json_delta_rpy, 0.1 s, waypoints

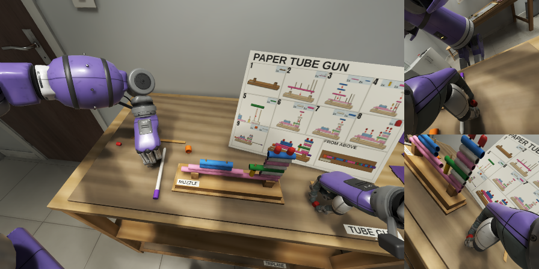R 446 -147 24, 0 0 -100, 75 66 0, 1, tips 15 35 124, 16 59 126, 6 44 71, -10 40 62. L 354 315 25, 0 0 -100, 75 66 0, 13, tips 15 -27 124, 15 -67 125, 6 -43 74, -10 -40 66. Base. Head 28 46. Camera 175 38 432, 61 33 -72, 47 -88 0

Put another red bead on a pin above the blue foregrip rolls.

{"right": {"position": {"x": 0.0, "y": -0.5, "z": 0.0}, "rotation": {"roll": -0.1, "pitch": 0.0, "yaw": -0.2}, "grip": 0.00, "thumb": {"thumb_x": 0.9, "thumb_y": 5.2, "thumb_z": -1.1}, "index": {"index_x": 0.9, "index_y": -5.1, "index_z": -1.0}, "middle": {"middle_x": 0.0, "middle_y": 0.0, "middle_z": -3.0}, "ring": {"ring_x": 0.0, "ring_y": 1.0, "ring_z": -1.0}}, "left": {"position": {"x": 0.0, "y": -0.2, "z": -1.3}, "rotation": {"roll": 0.2, "pitch": 0.0, "yaw": -0.6}, "thumb": {"thumb_x": -0.3, "thumb_y": -0.7, "thumb_z": 0.2}, "index": {"index_x": -0.2, "index_y": 0.0, "index_z": 0.0}, "middle": {"middle_x": -0.3, "middle_y": 0.2, "middle_z": -0.8}, "ring": {"ring_x": 0.0, "ring_y": 0.2, "ring_z": -0.8}}, "base": {"forward": -0.4, "left": 0.0, "turn_left": 0.0}, "head": {"pan": -0.2, "tilt": 0.0}}
